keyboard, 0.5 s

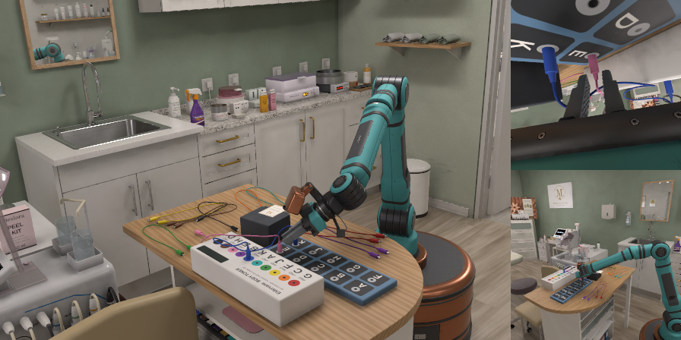R 55 677 1376, -80 59 -2, 2 0 -100, 19. Base. Camera 740, -2 32 95, 100 6 0

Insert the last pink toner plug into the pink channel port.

> a17 r43 w13 i4 q26 l13 z9
